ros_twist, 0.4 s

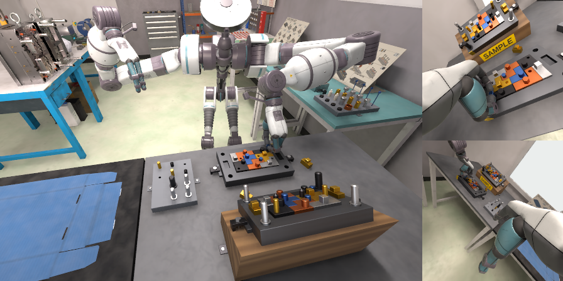R 480 -396 248, 1 0 -100, 83 56 1, 119, tips 21 -14 152, 30 130 154, 6 130 155. L 699 163 55, -2 -1 -100, -96 -27 3, 0, tips 24 -42 133, 27 -72 135, 8 -54 81. Base. Camera 1270 -65 573, -77 -1 -64, 0 100 -1

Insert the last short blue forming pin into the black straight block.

right_twist: {linear: {x: 0.000, y: 0.000, z: 0.000}, angular: {x: 0.00, y: 0.00, z: 0.00}}
right_gripper: {position: 0.119}
right_thumb: {thumb_x: 0.000, thumb_y: 0.000, thumb_z: 0.000}
right_index: {index_x: 0.000, index_y: 0.000, index_z: 0.000}
right_middle: {middle_x: 0.000, middle_y: 0.000, middle_z: 0.000}
left_twist: {linear: {x: 0.000, y: 0.000, z: -0.014}, angular: {x: 0.03, y: -0.13, z: 0.02}}
left_gripper: {position: 0.000}
left_thumb: {thumb_x: 0.000, thumb_y: 0.000, thumb_z: 0.000}
left_index: {index_x: 0.000, index_y: 0.000, index_z: 0.000}
left_middle: {middle_x: 0.000, middle_y: 0.000, middle_z: 0.000}
cmd_vel: {linear: {x: 0.000, y: 0.000}, angular: {z: 0.000}}
